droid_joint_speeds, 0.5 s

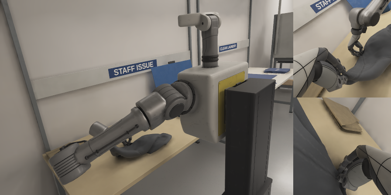R joints 54 14 -72 62 40 -44 34, 717 43 816, -6 -4 -100, 82 57 -7, 0, tips 18 48 131, 25 62 135, 7 61 134, -11 59 132. L joints 26 68 -54 121 31 -34 38, 582 254 963, 17 -12 -98, -80 56 -21, 0, tips 18 -49 132, 25 -61 136, 6 -59 135, -11 -55 132. Torso joints 839. Base. Camera -365 709 1549, 74 -61 -29, -66 -74 -11

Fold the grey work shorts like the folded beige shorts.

[-0.01, 0.03, 0.02, 0.08, -0.06, -0.05, 0.06, 1.00, 0.000, 0.005, -0.002, -0.001, -0.005, -0.001, -0.001, -0.003, 0.000, 0.000, -0.003, -0.002, -0.01, -0.02, 0.02, 0.00, -0.02, -0.04, 0.04, 1.00, 0.000, 0.000, 0.000, 0.000, 0.000, 0.000, 0.000, 0.000, 0.000, 0.000, 0.000, 0.000, 0.000, 0.000, 0.000, 0.000]
